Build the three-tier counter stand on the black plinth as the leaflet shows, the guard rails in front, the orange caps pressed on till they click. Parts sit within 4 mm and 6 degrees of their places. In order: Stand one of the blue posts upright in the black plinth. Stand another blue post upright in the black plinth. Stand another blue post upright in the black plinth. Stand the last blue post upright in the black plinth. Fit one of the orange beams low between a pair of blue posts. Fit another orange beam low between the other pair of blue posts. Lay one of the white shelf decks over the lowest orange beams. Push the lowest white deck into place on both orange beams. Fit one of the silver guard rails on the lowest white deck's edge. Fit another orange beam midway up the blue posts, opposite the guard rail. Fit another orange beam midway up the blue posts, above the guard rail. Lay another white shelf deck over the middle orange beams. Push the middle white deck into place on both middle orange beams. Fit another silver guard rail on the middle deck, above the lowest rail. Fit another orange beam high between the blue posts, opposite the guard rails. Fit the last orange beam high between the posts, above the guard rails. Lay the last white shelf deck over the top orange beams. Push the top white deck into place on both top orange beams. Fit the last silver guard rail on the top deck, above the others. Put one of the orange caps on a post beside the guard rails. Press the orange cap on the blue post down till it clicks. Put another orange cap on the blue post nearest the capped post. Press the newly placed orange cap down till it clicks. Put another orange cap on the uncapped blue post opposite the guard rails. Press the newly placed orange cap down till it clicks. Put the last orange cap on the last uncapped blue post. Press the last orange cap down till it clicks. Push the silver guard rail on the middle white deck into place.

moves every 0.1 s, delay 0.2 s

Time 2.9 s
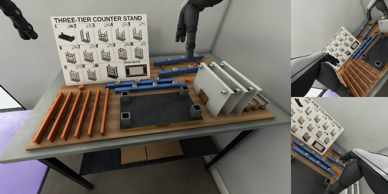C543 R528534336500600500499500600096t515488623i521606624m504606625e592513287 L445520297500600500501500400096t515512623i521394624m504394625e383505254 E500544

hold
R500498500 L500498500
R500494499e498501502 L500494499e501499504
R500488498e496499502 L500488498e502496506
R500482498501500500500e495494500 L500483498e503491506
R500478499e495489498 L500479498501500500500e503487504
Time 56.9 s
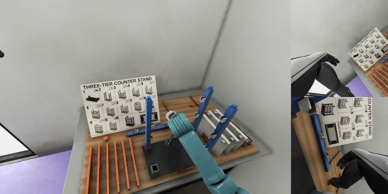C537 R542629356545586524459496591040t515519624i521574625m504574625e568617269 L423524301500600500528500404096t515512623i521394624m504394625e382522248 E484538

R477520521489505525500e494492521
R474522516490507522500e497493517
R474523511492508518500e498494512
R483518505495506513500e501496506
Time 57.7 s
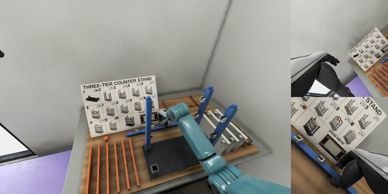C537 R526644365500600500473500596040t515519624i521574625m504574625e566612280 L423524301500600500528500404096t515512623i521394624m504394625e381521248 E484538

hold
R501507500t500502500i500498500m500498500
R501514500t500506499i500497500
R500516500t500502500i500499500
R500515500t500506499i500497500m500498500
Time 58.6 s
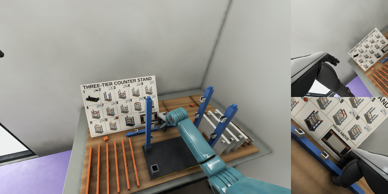C537 R526650365500600500473500596032t515524624i521571625m504572625e566613278 L423524301500600500528500404096t515512623i521394624m504394625e382522248 E484538

Rt501506500i500494500m500493500
Rt500510501i501492500m500491498
Rt503521495i501488497m500489496
Rt503523492i501488497m500489495
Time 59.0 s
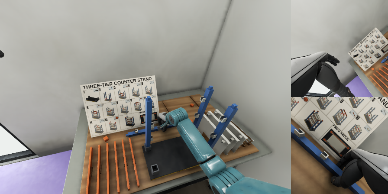C537 R526650365500600500473500596026t516526624i521568625m504567625e566613278 L423524301500600500528500404096t515512623i521394624m504394625e382522248 E484538

Rt504523491i500488496m500489495
R500500500t503522490m501489495
Rt502522490i500489496
R500500500500501500500t501522490
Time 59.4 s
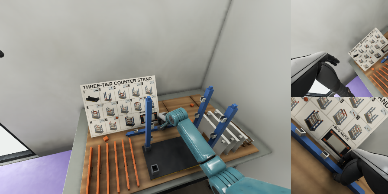C537 R526651365500600500473500596014t517534623i523563624m504563623e566613278 L423524301500600500528500404096t515512623i521394624m504394625e382522248 E484538

Ri499488496
hold
hold
R500494500
R500487500
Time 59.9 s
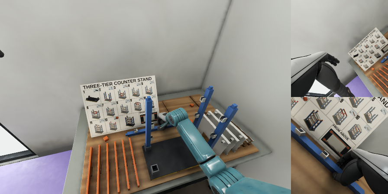C537 R526651365500600500474500597014t517534622i525563624m506563623e565613278 L423524301500600500528500404096t515512623i521394624m504394625e382522248 E484538

R500478500
R502472501501501500500
R509466504503509502500
R516462506506517505500
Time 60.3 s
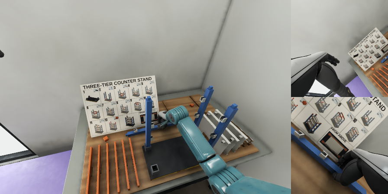C537 R526646365500600500474500597014t517534622i525563624m506563623e566613279 L423524301500600500528500404096t515512623i521394624m504394625e382522248 E484538

R519459503509522509500
R518458499511523512500e505505490
R514460493512521515500e508506487
R509461489513518518500e507507482
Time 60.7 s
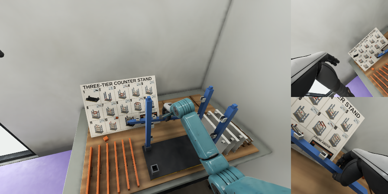C537 R531630367494599509495490599014t517534622i525563624m506563623e565613278 L423524301500600500528500404096t515512623i521394624m504394625e382522248 E484538

R504464484513514521500e508507477
R501466481513509524500e508508473
R498469479512505525500e511508470
R495471477512501526500e512507468
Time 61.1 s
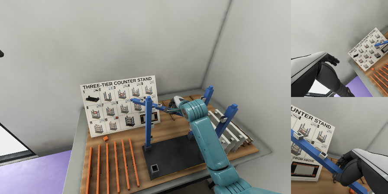C537 R535611363471589534528474592014t517534622i525563624m506563623e570617268 L423524301500600500528500404096t515512623i521394624m504394625e382522248 E484538

R493473475511497527500e510506464
R492476473510494527500
R490478472508491526500
R489481471507488525500
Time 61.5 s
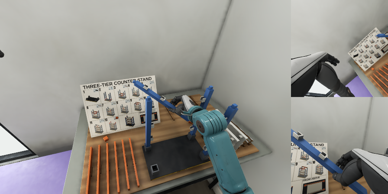C537 R532600355444569546538472588014t517533622i525563624m506563623e573619257 L422524301500600500528500404096t515512623i521394624m504394625e382522248 E484538

R488484469505485525500
R486486467503483524500
R484489464500480522500
R482494461498478520500
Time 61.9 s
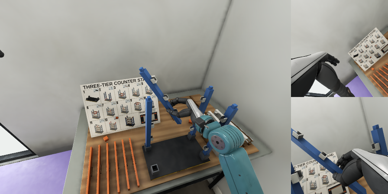C537 R526590342416538540533477592014t517533622i525562624m506563623e579618243 L423524301500600500528500404096t515512623i521394624m504394625e382522248 E484538

R481502458496477517500
R481510455494477514500e550469497
R484523457491478509500e533477495
R486535460491481506500e506493486
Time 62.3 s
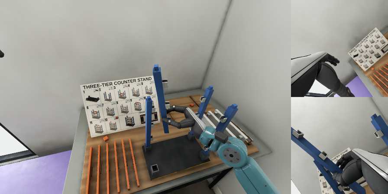C537 R518587324401512511509485599014t517533622i525562624m506563623e598610236 L423524301500600500528500404096t515512623i521394624m504394625e382522248 E484538

R490540468493485504500e486506480
R494539478496489503500e480510482
R497531488498493501500e484507489
R499520495e490505495
